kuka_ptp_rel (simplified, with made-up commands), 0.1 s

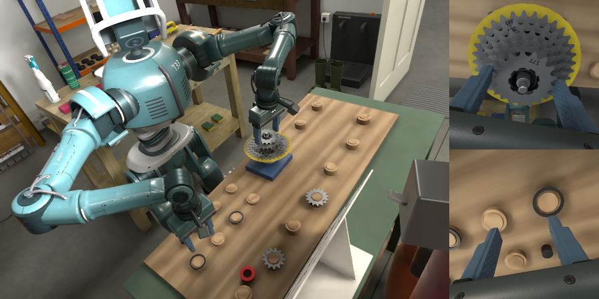R joints 89 58 -94 109 -92 85 -121, 436 -258 82, 1 1 -100, -14 -99 -1, 56. L joints 103 36 -98 108 -75 89 -118, 401 119 149, -11 1 -99, -15 -99 0, 72. Torso joints 443. Base. Camera 868 -501 774, -56 51 -65, 76 62 -17

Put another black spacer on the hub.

R: PTP_REL {A1 -0.79, A2 0.97, A3 -0.24, A4 -0.75, A5 -0.54, A6 -0.83, A7 -1.66}
L: PTP_REL {A1 -0.01, A2 0.05, A3 0.00, A4 0.02, A5 -0.01, A6 -0.01, A7 -0.03}
L: GRIP(65.8)
